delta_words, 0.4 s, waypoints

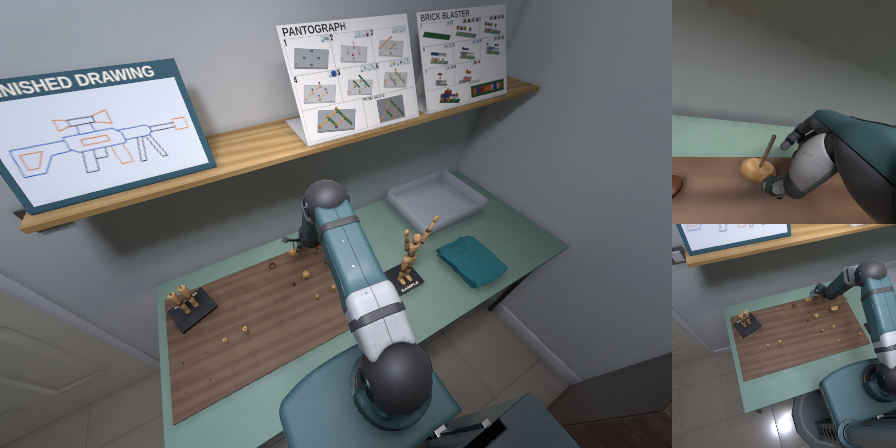R -164 869 689, -34 94 1, 5 0 100, 30, tips 15 16 124, 15 78 126, 6 44 75. Base. Head -28 47. Camera 947, 0 73 68, 100 0 0

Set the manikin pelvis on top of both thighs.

R left 20 down 51 ccw 1 open 1t500500500i500500500m500500500 B500500500
